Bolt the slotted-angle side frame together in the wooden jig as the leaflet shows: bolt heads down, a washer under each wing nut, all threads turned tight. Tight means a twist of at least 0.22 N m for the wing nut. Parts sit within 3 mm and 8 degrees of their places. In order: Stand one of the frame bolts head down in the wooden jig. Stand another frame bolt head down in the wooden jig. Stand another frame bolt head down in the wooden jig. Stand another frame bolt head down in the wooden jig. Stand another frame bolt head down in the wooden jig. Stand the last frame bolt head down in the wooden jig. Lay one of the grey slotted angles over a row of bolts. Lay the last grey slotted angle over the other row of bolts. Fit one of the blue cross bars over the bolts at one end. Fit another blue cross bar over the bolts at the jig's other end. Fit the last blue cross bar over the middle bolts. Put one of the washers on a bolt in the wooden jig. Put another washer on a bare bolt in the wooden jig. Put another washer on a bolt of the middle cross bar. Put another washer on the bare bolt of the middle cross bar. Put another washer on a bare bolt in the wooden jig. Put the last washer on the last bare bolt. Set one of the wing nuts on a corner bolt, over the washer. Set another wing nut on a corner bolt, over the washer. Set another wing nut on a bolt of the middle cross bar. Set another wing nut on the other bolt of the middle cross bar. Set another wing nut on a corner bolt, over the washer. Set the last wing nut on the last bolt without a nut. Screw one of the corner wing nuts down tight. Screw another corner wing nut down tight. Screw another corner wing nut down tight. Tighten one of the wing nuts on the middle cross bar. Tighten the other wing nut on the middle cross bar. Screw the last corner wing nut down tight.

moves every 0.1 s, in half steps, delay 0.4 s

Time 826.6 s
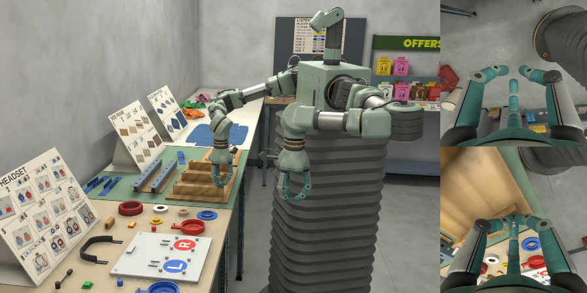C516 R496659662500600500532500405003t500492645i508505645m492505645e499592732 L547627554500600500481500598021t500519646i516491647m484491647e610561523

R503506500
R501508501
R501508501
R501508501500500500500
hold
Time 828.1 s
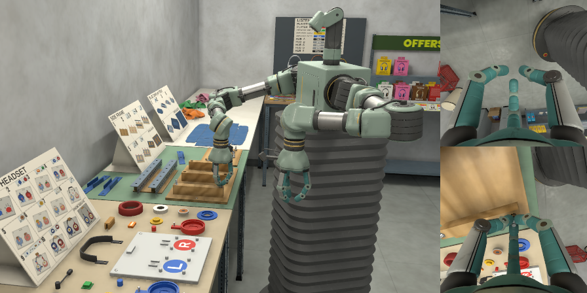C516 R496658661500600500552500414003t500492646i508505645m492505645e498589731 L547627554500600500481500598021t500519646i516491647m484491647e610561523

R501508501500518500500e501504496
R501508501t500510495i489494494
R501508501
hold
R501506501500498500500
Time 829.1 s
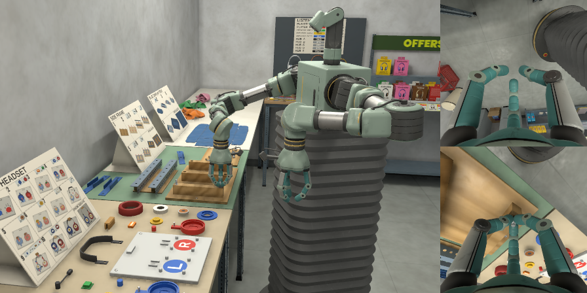C516 R497659661500600500496500400002t500491646i508504645m492505645e500595731 L548626554500600500481500598021t500519646i516491647m484491647e610561523

R501486501500496500500
R496484502500488500500
R489486503500476500500t500509495i491494495m508493495
R485492505500468500500t500508495i492495495m508494495
R482494505500466500500m507494495
R482496505500466500500t500508496m507494496
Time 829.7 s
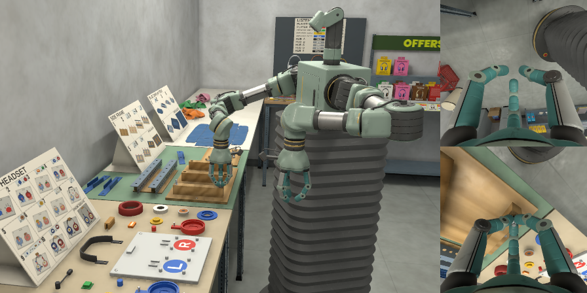C516 R497658661500600500497500400003t500492646i508505646m492505646e500594731 L547627554500600500481500598021t500519646i516491647m484491647e610561523

R483498504499468501500m508494495
R489504503499474501500t500509495i490494494m509493494
R493510505500484500500t500507496i493496496m507495496
R497508503500492500500t500502499i498499499m502498499
Rt500499500i501500500m499500500
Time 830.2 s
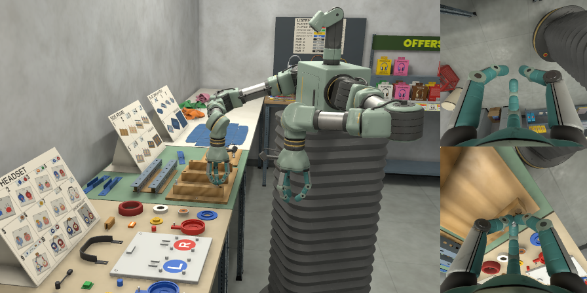C516 R493657662500600500518500402003t500492645i508505646m491505646e499590731 L547627554500600500481500598021t500519646i516491647m484491647e610561523

Rt500498500i502501500m498501500
Rt500497500i503502500m497502500
Rt500496500i504502500m496502500
Rt500494500i504503500m495503500
Ri504502500
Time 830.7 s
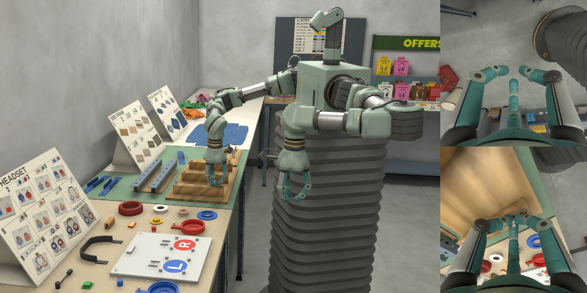C516 R491658662500600500531500405005t500491646i509505646m491505646e499590731 L547627554500600500481500598021t500519646i516491647m484491647e610561523

Ri503501501m498501501
Rt500498501i502501501
Rm499500501
hold
hold
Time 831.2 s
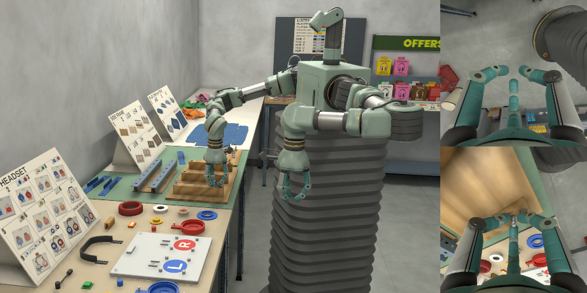C516 R491659662500600500531500405017t500484646i514508646m486508646e499590731 L547627554500600500481500598021t500519646i516491647m484491647e610561523

hold
hold
R502498504
hold
R502498504
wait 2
R501496501
R501494501t500505500i496498500m504498500
Rt500506500m505498500
Rt500506500i495497500m505497500
Rt500505500i495497500m505497500
Rt500503498i497498498m504498498
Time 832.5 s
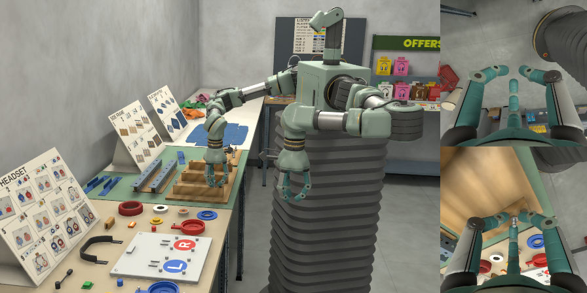C516 R491659662500600500531500405020t500482647i515509647m484509647e499590732 L547627554500600500481500598021t500519646i516491647m484491647e610561523

Rt500507496i492495495m509495495
R501494501t500501500i498499500m502499500
R501478501t500502500i497499499m503498499
R504462501t500506497i492496496m508495495
R511456500500508500500t500510494i487493492m513492491
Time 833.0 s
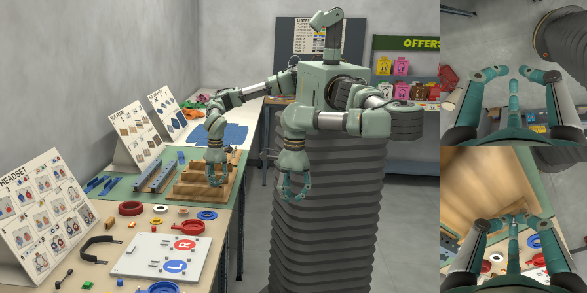C516 R491658662500600500531500405006t500490647i510506647m490505647e499590732 L547627554500600500481500598021t500519646i516491647m484491647e610561523

R521464501500516500500t500508496i490494494m510494494
R528486499500522500500t500506497i491495495m509495495
R531504499500524500500
R524510500
R513506501500508500500
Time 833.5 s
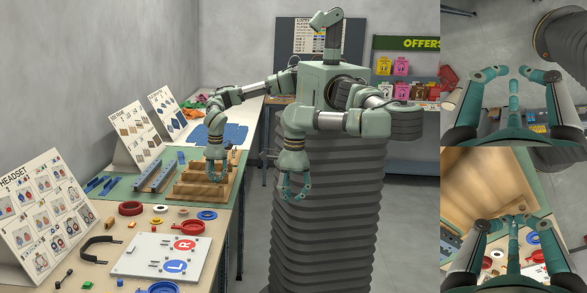C516 R492653662500600500529500404003t500491646i509505646m492504646e498587732 L547627554500600500481500598021t500519646i516491647m484491647e610561523

R504500501
hold
hold
R503506503
R503516503
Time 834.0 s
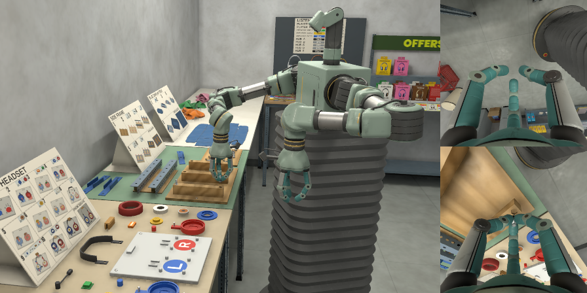C516 R497653661500600500516500401003t500491646i509505646m492504646e498589731 L547627554500600500481500598021t500519646i516491647m484491647e610561523

R503524503
R502524504i492496495m508496495
R502524504
R503522503
R501514501
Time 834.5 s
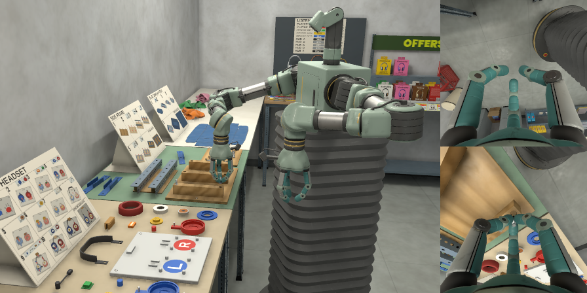C516 R497655661500600501516501401003t500491646i509505646m492504646e499590731 L547627554500600500481500598021t500519646i516491647m484491647e610561523

Rt500507497i491494495m510495495
Rt500507496i490494494m510494494
hold
hold
Rt500504498i495497497m505497497
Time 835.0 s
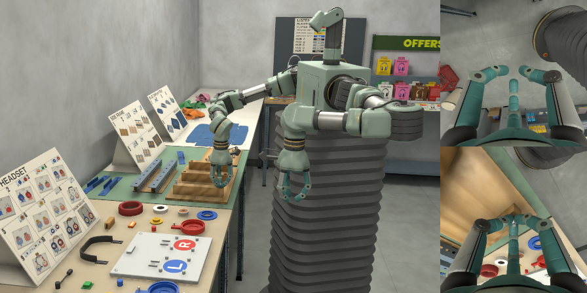C516 R497660661500600501516501401003t500491646i509505646m492505646e500593731 L547627554500600500481500598021t500519646i516491647m484491647e610561523

Rt500500501i500500501m500500501
Rt500498500i501501500m499501500
Rt500497500i502501500m498502500
Ri502501499m497502499
Rt500498500
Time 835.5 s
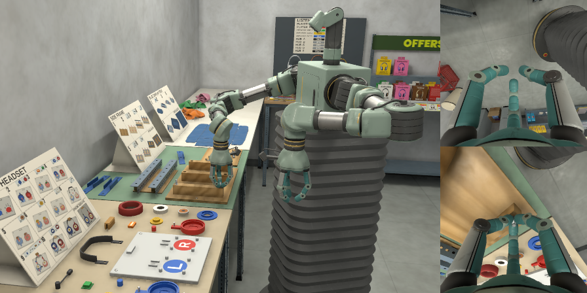C516 R497660661500600500516500401003t500491646i509505646m492504646e500593731 L547627554500600500481500598021t500519646i516491647m484491647e610561523

Ri502501500m498501500
Ri501500500
R502486504t500494501i503502501m496502501
R502464504t500493501i503502501
R504444517t500495500
R507434539500498500500t500499500
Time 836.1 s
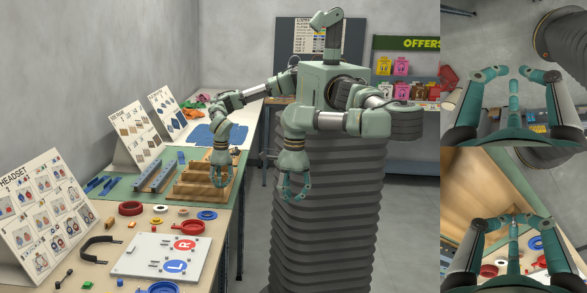C516 R497660661500600501516500401010t500488646i512506645m489506645e500593731 L547627554500600500481500598021t500519646i516491647m484491647e610561523

R513444569500494500500i501501500
R515464596500490500500
R519484618500488500500
R521494636500488500500
R523498646500486500500
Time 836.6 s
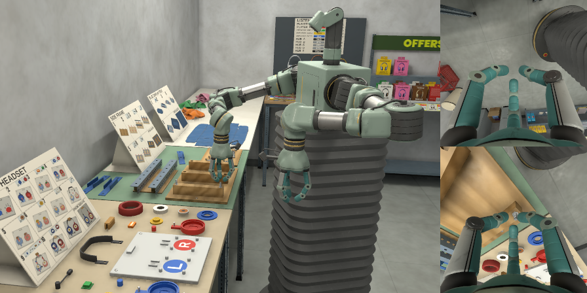C516 R497652664500600500516500401019t500481646i514508646m485508646e499589734 L547627554500600500481500598021t500519646i516491647m484491647e610561523

R525498650500486500500
R526498652500486500500
R526498652501486499500
R526498652501486499500
R525498653501486499500
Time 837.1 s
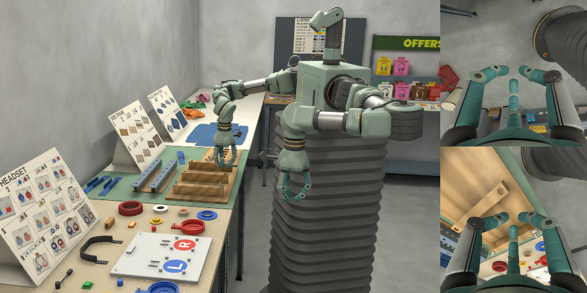C516 R501648690499600500525500403020t500482647i515509646m485509646e505584760 L547627554500600500481500598021t500519646i516491647m484491647e610561523

R525500653500486500500
R526506652500486500500
R525512650500486500500
R523522649500486500500
R525530648500486500500
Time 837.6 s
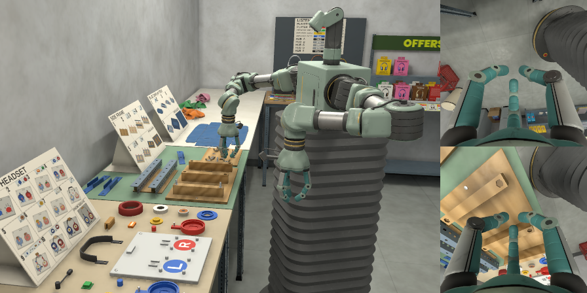C516 R506648724500600500535500406020t500482647i515509646m485508646e527577790 L547627554500600500481500598021t500519646i516491647m484491647e610561523

R523536646500486500500
R523538641501486501500
R522536632501488501500
R520532611501490501500
R515522584500492500500
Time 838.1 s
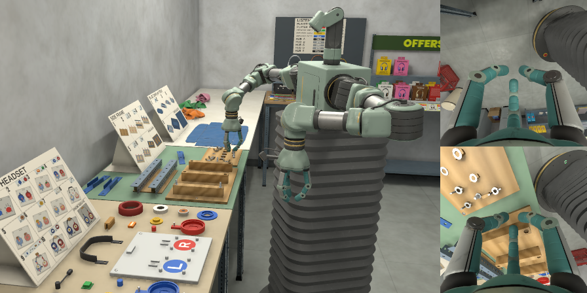C516 R511652758500600499545499411020t500482647i515509646m485508646e555568807 L547626554500600500481500598021t500519646i516491647m484491647e610561523

R509514555
hold
hold
hold
hold
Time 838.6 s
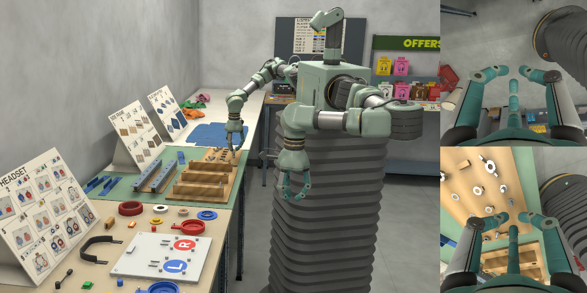C516 R515660785500600499553500415020t500482647i515509646m485508646e568562811 L547626554500600500481500598021t500519646i516491647m484491647e610561523

hold
R501498499
R501498496
hold
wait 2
R503514500
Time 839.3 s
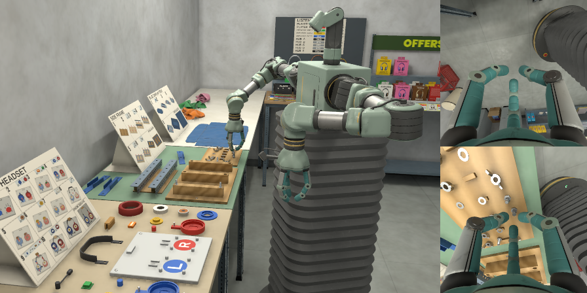C516 R516661788500600500554500416020t500482647i515509646m485508646e569562811 L547626554500600500481500598021t500519646i516491647m484491647e610561523

R504530501
R503542503
R503540503t500504500i497498500m503498500
R504526501t500505500i496498500m504498500
Rt500505500i496498500m504498500
R503500500t500505500i496498500m504498500
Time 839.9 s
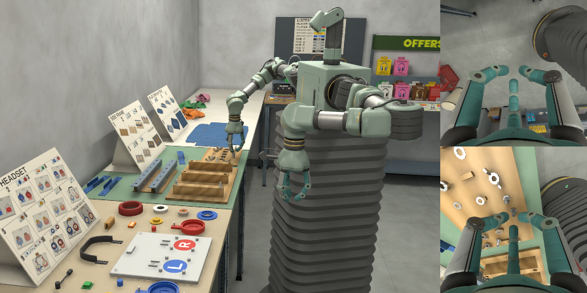C516 R516663788500600500554500416020t500482647i515509646m485508646e567563811 L547626554500600500481500598021t500519646i516491647m484491647e610561523

Rt500502500i498499500m502499500
Rt500504498i495497497m505497497
Rt500502500i498499500m502499500
Rt500504499i496497498m505497498
Rt500508497i491494495m510494495
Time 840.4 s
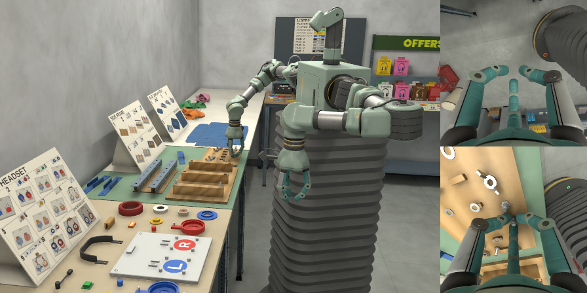C516 R516669788500600500554500416010t500488647i511507646m489506647e565565810 L547626554500600500481500598021t500519646i516491647m484491647e610561523

Rt500511494i486492491m515492491
R503494500t500509495i488493493m512493493
R501476499t500507496i491495495m509495494
R498454496t500506497i492495496m508495495
R488440484i493496496
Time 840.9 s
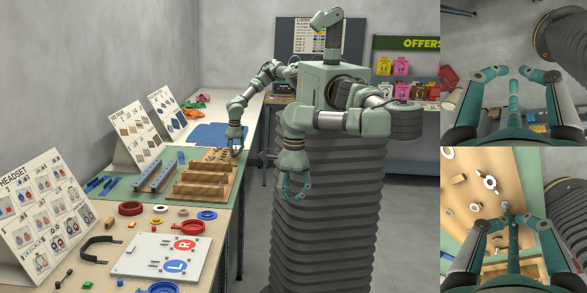C516 R516669788500600500554500416004t500491646i509505646m491505646e565565810 L547626554500600500481500598021t500519646i516491647m484491647e610561523

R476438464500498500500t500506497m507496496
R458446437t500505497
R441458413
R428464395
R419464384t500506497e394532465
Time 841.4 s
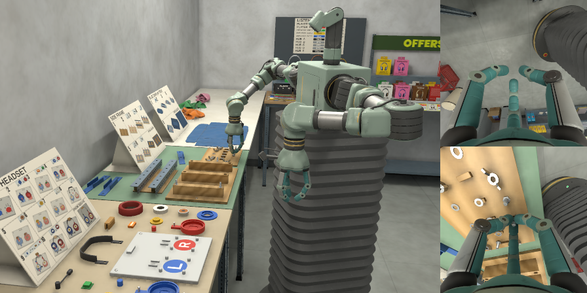C516 R515663787500600500554500416003t500491646i509505646m492505646e567563811 L547626554500600500481500598021t500519646i516491647m484491647e610561523

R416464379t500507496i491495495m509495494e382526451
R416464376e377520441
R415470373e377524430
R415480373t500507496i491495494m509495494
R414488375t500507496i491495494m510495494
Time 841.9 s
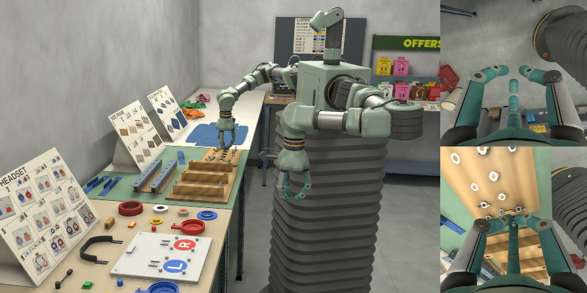C516 R502654768500600499555499416003t500491646i508505646m492505646e555568807 L547627554500600500481500598021t500519646i516491647m484491647e610561523

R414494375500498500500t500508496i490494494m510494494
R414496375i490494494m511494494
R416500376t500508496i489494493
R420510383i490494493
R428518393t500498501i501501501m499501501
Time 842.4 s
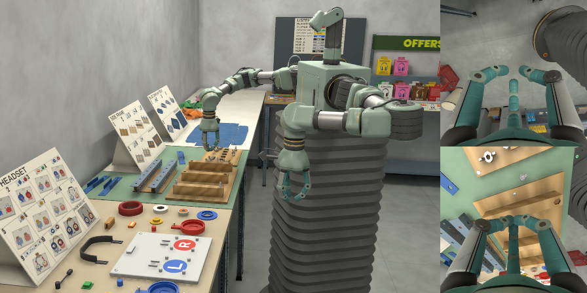C516 R482648740500600500555500416000t500493645i506503644m494503644e528573792 L547626554500600500481500598021t500519646i516491647m484491647e610561523

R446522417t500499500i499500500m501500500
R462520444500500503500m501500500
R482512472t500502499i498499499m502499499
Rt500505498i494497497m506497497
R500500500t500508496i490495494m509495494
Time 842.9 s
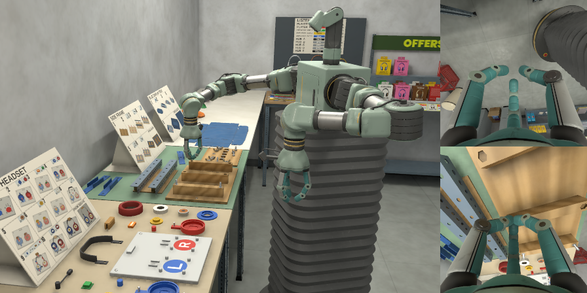C516 R463650713501600500555499417000t500492645i507504645m494503645e507577766 L547627554500600500481500598021t500519646i516491647m484491647e610561523

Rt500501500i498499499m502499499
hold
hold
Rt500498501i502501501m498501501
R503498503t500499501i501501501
